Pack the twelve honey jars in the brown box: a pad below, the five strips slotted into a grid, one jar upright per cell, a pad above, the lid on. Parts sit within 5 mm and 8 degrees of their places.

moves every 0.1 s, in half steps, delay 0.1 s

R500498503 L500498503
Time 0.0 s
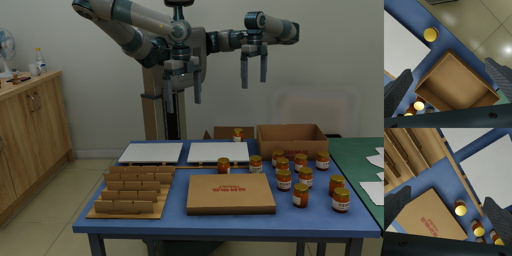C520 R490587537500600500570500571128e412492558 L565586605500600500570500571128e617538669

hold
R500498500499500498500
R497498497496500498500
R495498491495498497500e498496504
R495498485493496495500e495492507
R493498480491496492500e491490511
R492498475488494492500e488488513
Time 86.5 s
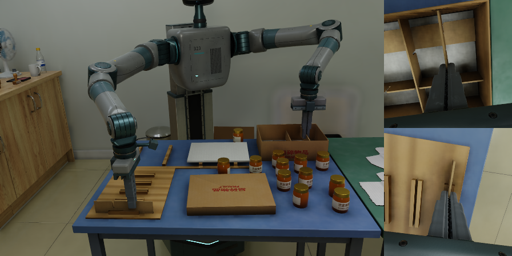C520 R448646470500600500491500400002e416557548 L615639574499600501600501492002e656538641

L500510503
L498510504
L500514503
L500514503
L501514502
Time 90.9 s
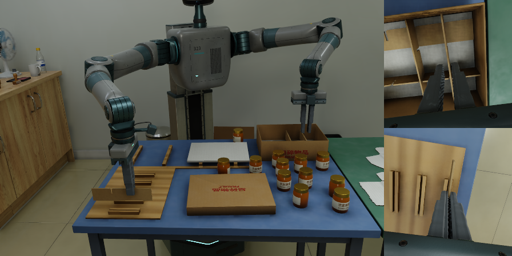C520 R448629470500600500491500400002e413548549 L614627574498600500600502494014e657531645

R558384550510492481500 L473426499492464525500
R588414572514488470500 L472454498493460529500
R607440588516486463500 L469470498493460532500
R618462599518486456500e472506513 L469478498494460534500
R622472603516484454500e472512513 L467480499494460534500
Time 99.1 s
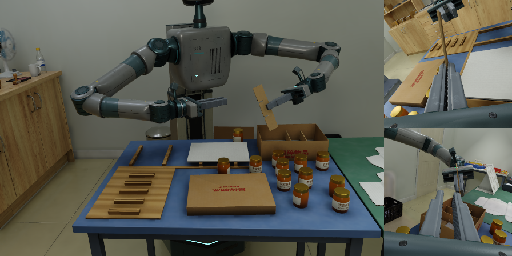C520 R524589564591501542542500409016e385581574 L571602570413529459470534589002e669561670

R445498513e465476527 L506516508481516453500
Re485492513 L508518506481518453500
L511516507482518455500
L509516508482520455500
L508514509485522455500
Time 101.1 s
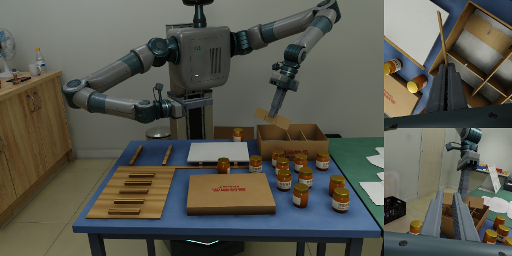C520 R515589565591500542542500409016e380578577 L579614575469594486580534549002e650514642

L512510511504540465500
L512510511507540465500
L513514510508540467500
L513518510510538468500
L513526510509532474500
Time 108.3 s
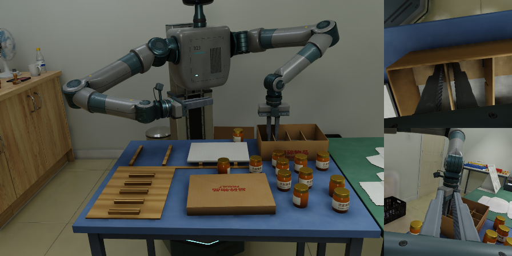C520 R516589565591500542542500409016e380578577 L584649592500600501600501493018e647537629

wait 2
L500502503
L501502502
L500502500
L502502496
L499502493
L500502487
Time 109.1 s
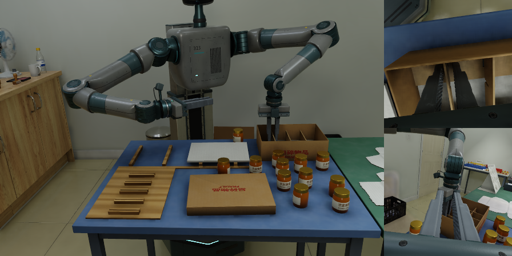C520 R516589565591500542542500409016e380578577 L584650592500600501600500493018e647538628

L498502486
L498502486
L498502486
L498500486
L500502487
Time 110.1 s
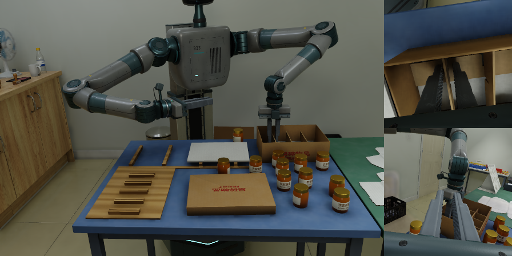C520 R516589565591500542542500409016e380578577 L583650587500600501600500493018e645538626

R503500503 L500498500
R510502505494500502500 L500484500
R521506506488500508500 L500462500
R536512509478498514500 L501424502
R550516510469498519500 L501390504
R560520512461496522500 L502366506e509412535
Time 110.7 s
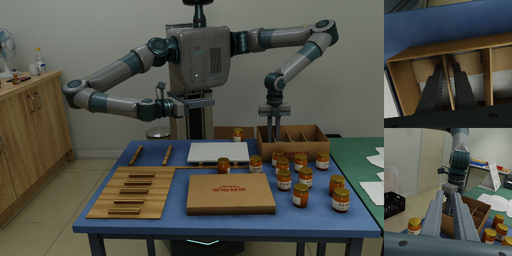C520 R519591566590507543543495410016e383578574 L583643587500600500600500493018e646533628

R567522511457496526500 L506356513e507406542
R569524513455494528500 L515358530
R570524511455492528500 L526364552
R570524511455490528500 L538378575
R569524510455488528500 L548390593e546442613
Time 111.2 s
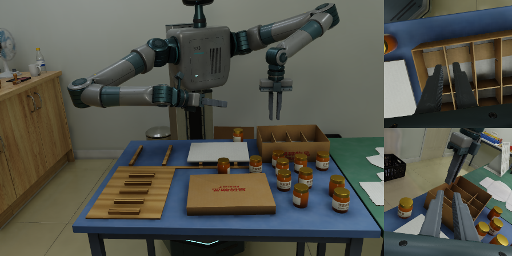C520 R532596568585534540549478416016e395573563 L586616591500600500600500493018e650516641

R567524511457488529500 L551398603e548450624
R566524509457486529500 L554402606e546458631
R566524509458484531500 L554404609e544470638
R565524508458482531500 L554406609e540478642
R565524508459482532500 L554408609e535488643
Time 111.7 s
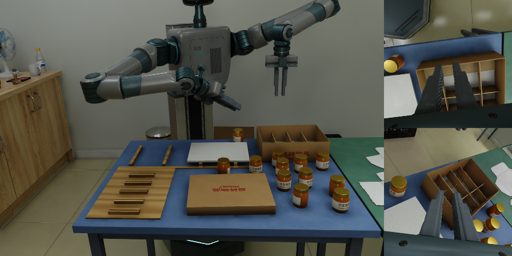C520 R545601570572560534562466430016e415565549 L596596611499600500600501492018e660507668

R563522509461480531500 L551414603e529498636
R563522509462478532500 L541428586e521504611
R562522508463478531500 L530446563e513506581
R562520508465476533500 L518468537
R561520506468476533500 L508484519
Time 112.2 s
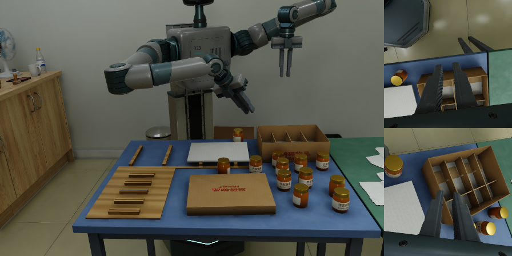C520 R558606571552582525579465449016e442555541 L605581628499600500600501492018e664507690

R561518506468474533500
R559518508469472534500e656442501
R559518510470472536500
R557518509473472536500
R559524508473472536500
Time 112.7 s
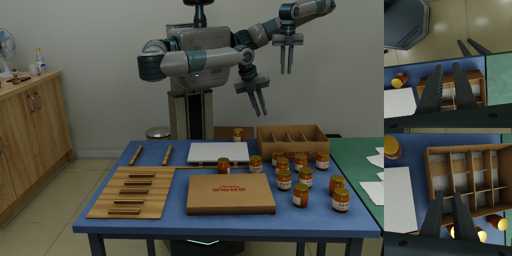C520 R571610572527595514593477472016e474544541 L606580630500600501600501492018e664507691

R558534506476472536500
R552560506479474534500
R545580506482476528500
R528586505487484519500
R513572502
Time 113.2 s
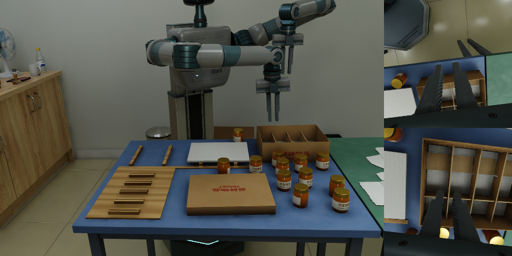C520 R582621574503600502600498492016e500544549 L606580630499600501600501493018e664507691

R501546502
hold
hold
R498500501
hold
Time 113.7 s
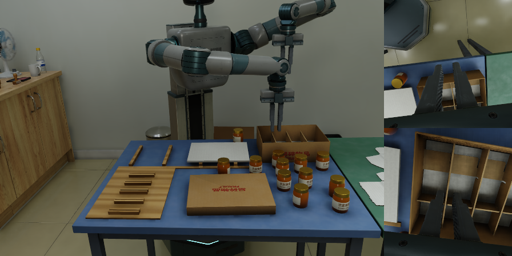C520 R583628574500600500600500494016e502548549 L606580630499600501600501492018e664507691

hold
hold
hold
R494498500 L493496498
hold
R494498500
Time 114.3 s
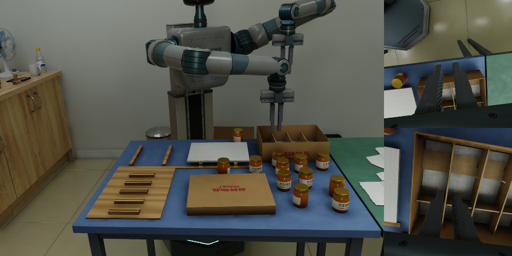C520 R583628574500600500600500494016e502548549 L606580629499600501600501493018e664507690

hold
L496498501
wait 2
R497512500
R497530500
R497556500
R497572500
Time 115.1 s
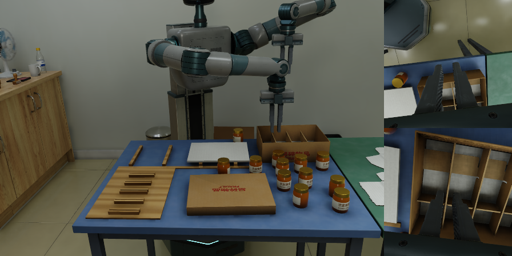C520 R582631573500600500600500494016e502550549 L605580629499600501600501493018e664507690

R498572501
R498562501
R497538503500498500500
L497498503
R498504501
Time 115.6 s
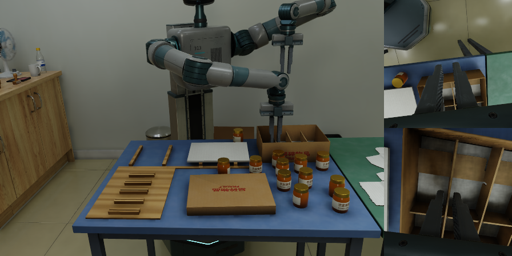C520 R582643573500600500600500494016e503557550 L605580629499600501600501493018e664507690

R498500501500500500484
hold
hold
hold
hold
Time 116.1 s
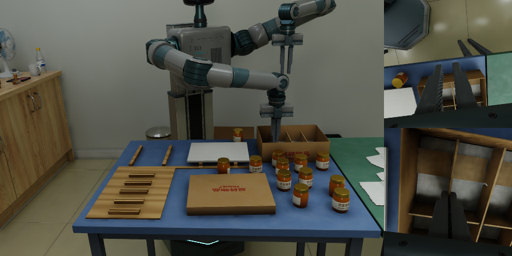C520 R582644573500600500600500494002e503557550 L605580629499600501600501493018e664507690

hold
R497484500
R497470500
R497450500
R498440501
R498426501
R496416501
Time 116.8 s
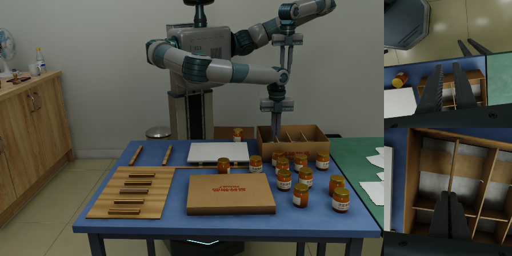C520 R582635573500600500600500494002e502552549 L605580629499600501600501493018e664507690

R494394500e493434498
R486380496500504500500e487424498
R461384478500512500500
R428408459500522500500
R398446439500532500500
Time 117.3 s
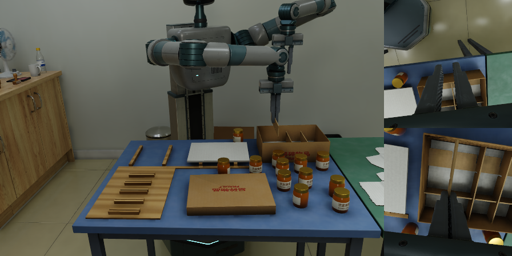C520 R578615571500600499599500489002e496539547 L605580629499600501600501493018e664507690

R382476430503538500500
R373496425501540502500
R373506425501540502500
R370510424500540500500e370504480
R373510425500542500500e368502487
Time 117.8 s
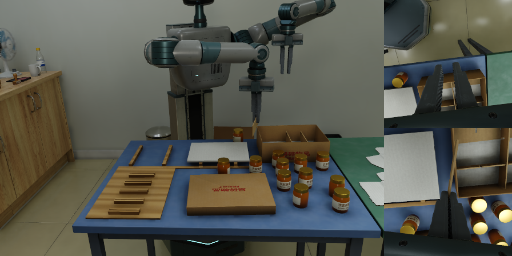C520 R555613556500600500593500464002e471537541 L605580629499600501600501493018e664507690

R370510424500542500500
R370510424500542500500
R371510423498540501500
R371510423500540503500
R373510425500542503500
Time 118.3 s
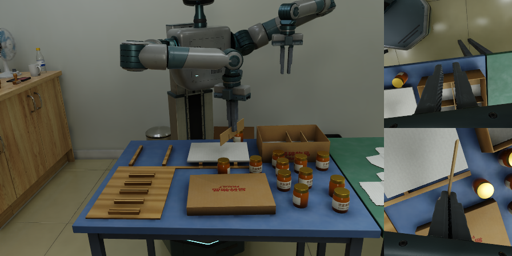C520 R529615540500600500579500439002e444539541 L605580629499600501600501493018e664507690

R371510423500542500500e386510521
R371510423500542500500e390506525
R371510423500540500500
R373510425498540501500
R373510425498540501500
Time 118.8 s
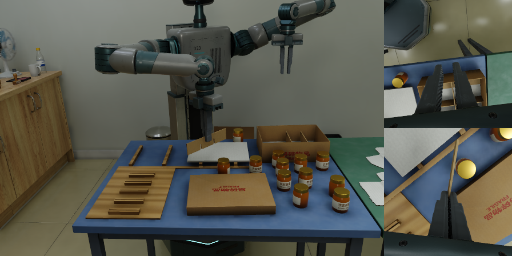C520 R504617525500600501559500419002e422541546 L605580629499600501600501493018e664507690

R373510425498542501500
R373510425500542500500
R373510425498542501500e431512533
R373510425498540501500e438510532
R373510425498540501500e448506529
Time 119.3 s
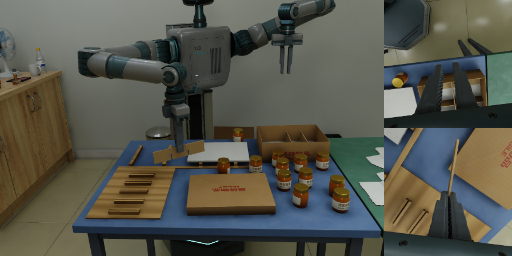C520 R479620509500600500534500406002e406543552 L605580629499600501600501493018e664507690

R373510425498540501500e454508526
R373510425498542501500e464510520
R373512425498542501500e472508519
R375520425498540501500
R382532430498538501500
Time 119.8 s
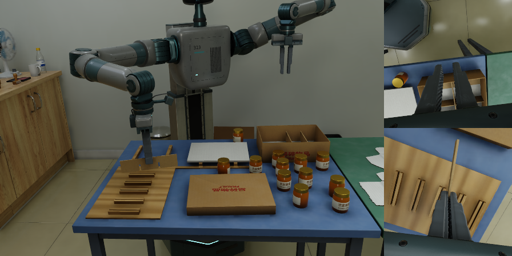C520 R454623494500600501506501400002e398545557 L605580629500600501600501493018e664507690

R407558443498530501500
R433586462498522501500
R462590480
R484574493
R496544498
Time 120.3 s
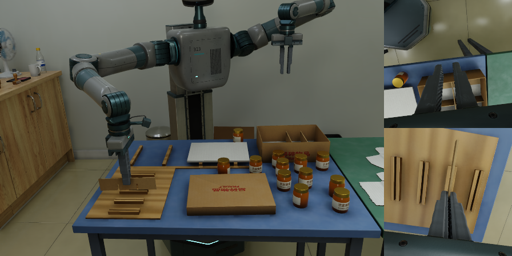C520 R441637486500600501491501400002e398551557 L605580629500600501600501493018e664507690

hold
hold
hold
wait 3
R504496505
hold
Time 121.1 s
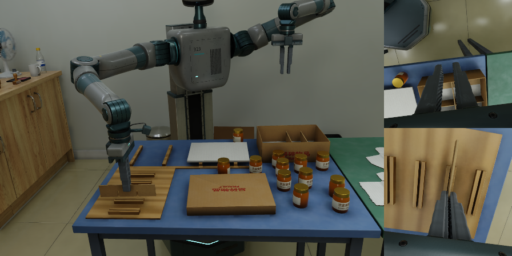C520 R441640486500600500491500400002e398553557 L605580629500600501600500493018e664507690

hold
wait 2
R500500503
R500504503
R501510504500500503500
R503512503
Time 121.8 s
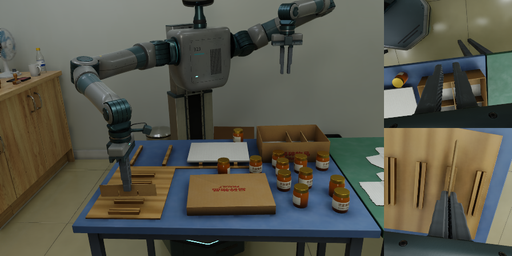C520 R442640486500600500491500400002e398553557 L605580629500600501600500493018e664507690

R503514503
R501512502500500503500
R498512501
R498512501
R500514503
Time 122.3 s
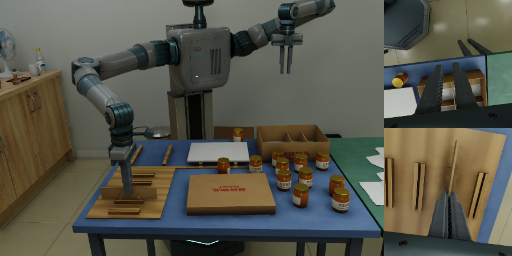C520 R442643486498600500491500400002e400554556 L605580629500600501600501493018e664507690

R500498503
hold
hold
hold
hold
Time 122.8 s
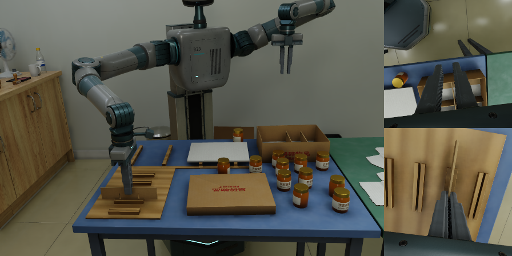C520 R442643486498600500491500400002e399554556 L605580629500600501600501493018e664508690

hold
hold
R500498500
R499498498500502500500
R499500498
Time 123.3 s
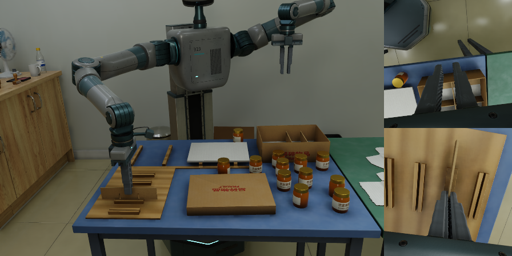C520 R442643486498600500491500400002e400554556 L605580629500600501600500493018e664507690

R500502500
R501504502
R501504502
R500508503
R500510503
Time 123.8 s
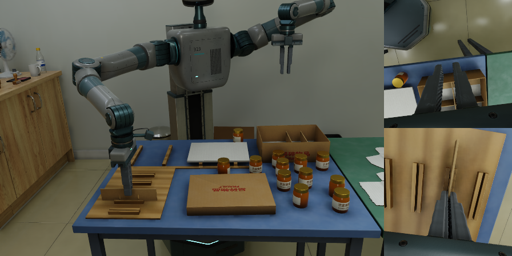C520 R442644486498600500491500400002e400554556 L605580629500600501600500493018e664507690

R500512503
hold
R500504503
hold
hold
R501498502500500500516
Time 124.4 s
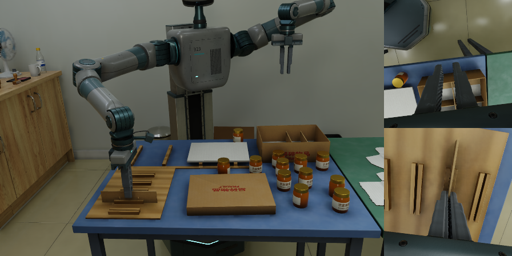C520 R442646486498600500491500400002e400555556 L605580629500600501600500493018e664507690

hold
hold
hold
R500490503
R500474503
R503448503
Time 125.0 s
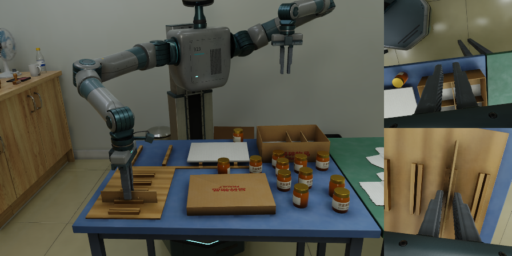C520 R442646486498600500491500400018e400555556 L605580629500600501600501493018e664507690

R504414505
R522394513500494500500
R550394528500486500500
R585418544500478500500
R609448557500472500500e527476482
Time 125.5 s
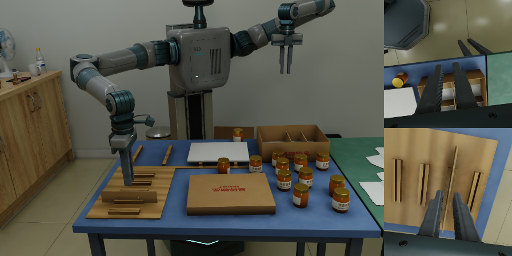C520 R446629488498600500495500400018e399548557 L605580629500600501600500493018e664507690

R625470564503468500500e539482478
R631482567502466499500e549482471
R634488567502464499500
R632486569502464499500
R632486569502464499500
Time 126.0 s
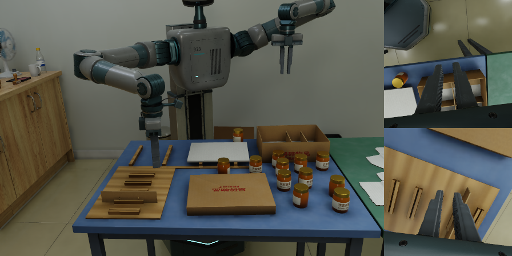C520 R471624500498600500517500401018e407545552 L605580629500600501600501493018e664508691

R632488569502464499500
R632490569502466499500
R634490567502466499500
R634488567502466499500e595488466
R634488567502464499500
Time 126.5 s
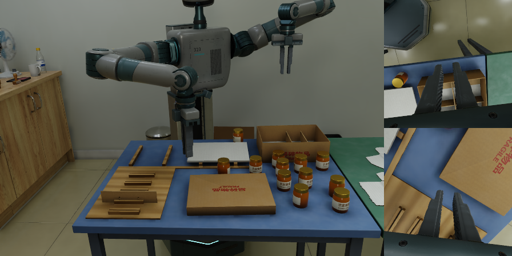C520 R497622513498600500540501408018e422544546 L605580629500600501600500493018e663508691

R632488569502464499500
R632488569502464499500
R632488569500464497500
R631488567499464498500
R631488567499466498500e619492488
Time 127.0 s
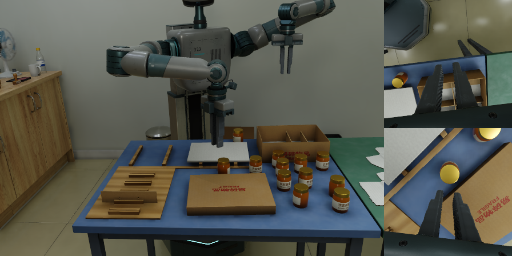C520 R523620526499600500561501421018e443542541 L605580629500600501600501493018e664508690

R632488569500466500500
R632488569502466499500
R631488567502464499500
R631488567500464497500
R631488567500464497500
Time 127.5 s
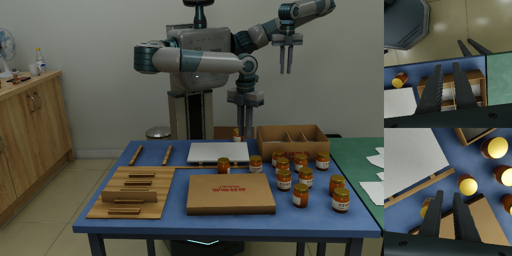C520 R550618539498600500578501438018e468541540 L605580629500600501600501493018e664507690

R631488567500466497500
R631490567500466497500e635496532
R631490567499466498500e633498539
R631488567499464498500e634502546
R631488567499464498500e633502555
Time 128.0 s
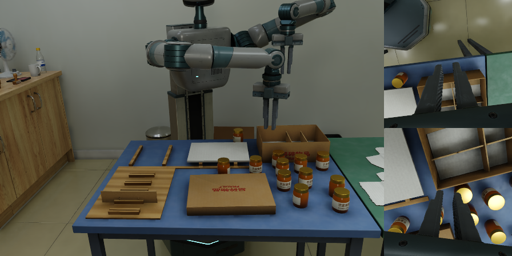C520 R576616552499600500591501458018e495541547 L605580629499600501600501493018e664507690

R630488566500464497500e630508560
R630492566500466497500e629510568
R628496567500466497500
R619518562499468498500
R598550553499472498500
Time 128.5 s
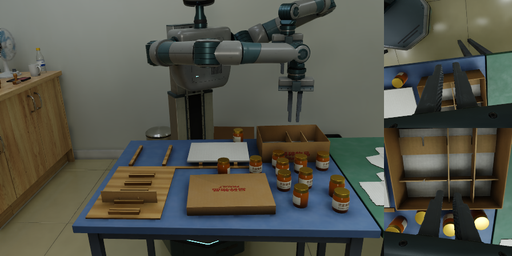C520 R602615565499600500598501481018e520542560 L605580629500600501600501493018e664507690

R571572537499480498500
R538576520
R515558508
R503534503
hold
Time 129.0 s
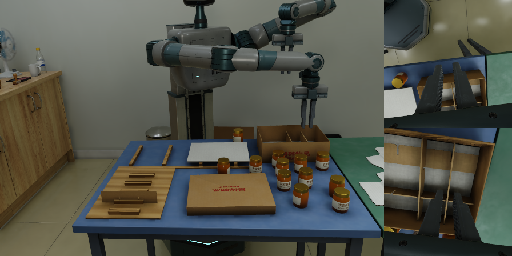C520 R614627571499600500600501492018e529551567 L605580629499600501600501493018e663507690

hold
hold
hold
hold
hold
R496498501
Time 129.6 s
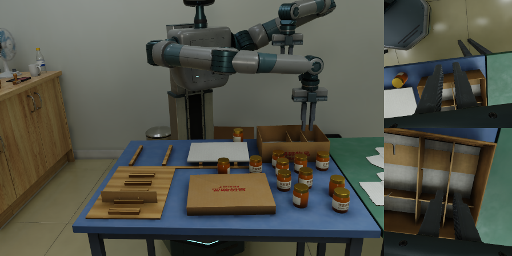C520 R614628571500600500600500492018e529551567 L605580629499600501600501493018e664507690

R493498501
hold
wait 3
R497512500500498500500
R497530500
R497556500
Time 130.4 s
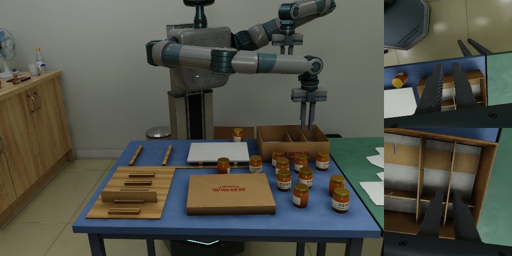C520 R614629571500600500600500492018e529552567 L605580629499600501600501493018e664507690

R498572501
R498570501
R498560501
R497538500
hold
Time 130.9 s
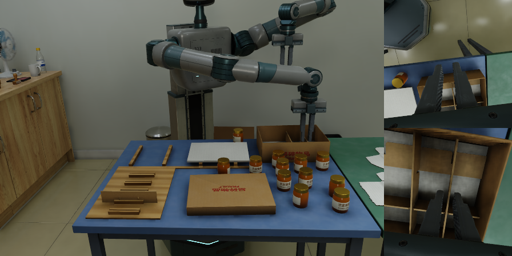C520 R614642571500600500600500493018e530560569 L605580629499600501600501493018e664507690

hold
R497500500499498498482
hold
hold
R497498500500500500500
